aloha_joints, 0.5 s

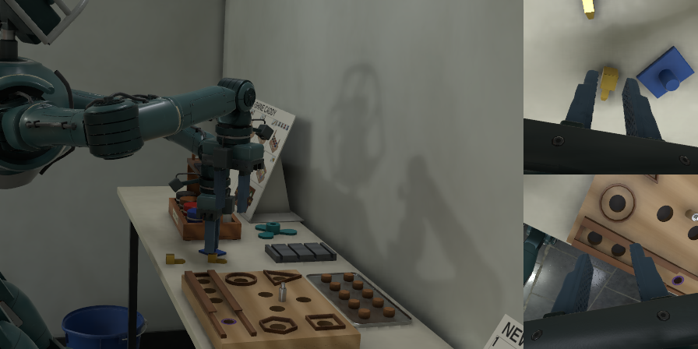R joints 106 67 -96 106 -82 96 -3, 430 -334 188, 1 0 -100, 66 -75 0, 39. L joints 83 -8 -95 65 85 -84 46, 451 -116 39, 0 0 -100, 48 88 0, 26. Torso joints 348. Base. Camera 16 -1821 574, 30 93 -21, 95 -29 5
[1.443, -0.147, -1.656, 1.135, 1.488, -1.462, 0.797, 0.24, 1.853, 1.171, -1.684, 1.846, -1.426, 1.674, -0.047, 0.35, 0.348, 0.000, 0.000, 0.000]

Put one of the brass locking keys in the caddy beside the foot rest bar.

[1.412, -0.161, -1.700, 1.101, 1.480, -1.416, 0.780, 0.24, 1.851, 1.172, -1.685, 1.847, -1.428, 1.671, -0.047, 0.36, 0.349, 0.000, 0.000, 0.000]
